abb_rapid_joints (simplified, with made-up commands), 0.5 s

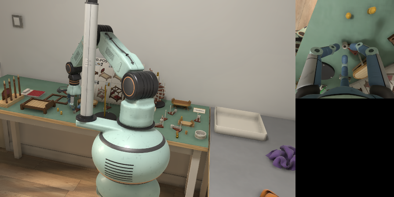R joints -54 59 76 -7 41 46, 333 496 44, 0 1 -100, 97 22 0, 31, tips 0 -23 146, 21 12 147, -21 12 146. Torso joints 302. Base. Camera -1071 -282 795, 90 21 -39, 26 -96 8
MoveAbsJ [-54.1,58.8,76.4,-6.6,41.2,46.1], v10, fine, tool0;
g_MoveTo 31.3;
Set_thumb [0.0,-23.3,146.5];
Set_index [20.7,11.7,146.7];
Set_middle [-20.7,12.1,146.2];
Set_torso [301.7];
Set_base [0.0,0.0,0.0];

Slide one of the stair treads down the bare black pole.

MoveAbsJ [-53.9,61.4,75.4,-6.9,39.6,46.2], v50, fine, tool0;
g_MoveTo 31.4;
Set_thumb [0.0,-23.7,146.1];
Set_index [20.2,11.7,146.7];
Set_middle [-20.9,12.7,146.2];
